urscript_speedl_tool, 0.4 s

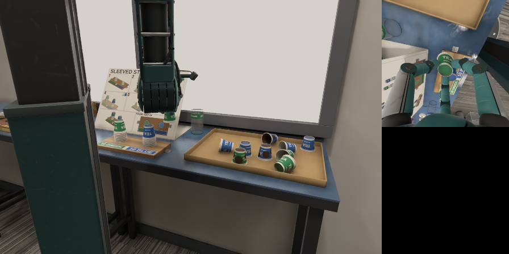R -78 211 844, 1 100 0, -64 1 -77, 30, tips 0 -24 152, 20 11 152, -20 12 152. Base. Camera 356, 0 31 95, 100 1 0

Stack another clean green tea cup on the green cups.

speedl(in_tool([-0.215, 0.109, -0.017, -0.01, 0.00, -0.61]), a=5)
rq_move(228)
set_thumb([0.000, 0.000, 0.000])
set_index([0.000, 0.000, 0.000])
set_middle([0.000, 0.000, 0.000])
set_base([0.000, 0.000, 0.000])
